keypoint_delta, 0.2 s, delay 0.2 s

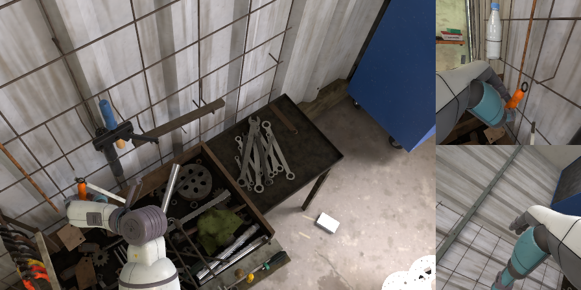R 512 663 510, -88 1 47, 47 3 88, 119, tips 21 -14 152, 30 130 154, 6 130 155. L -327 1126 422, -35 74 58, 93 21 29, 5, tips 22 -40 153, 25 -75 154, 9 -56 79. Camera 1495, 3 89 46, 100 -3 0

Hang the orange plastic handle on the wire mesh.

R500499500501500499501500499t500500500 L495498505494499499503500502t504479493i503520492m500500500
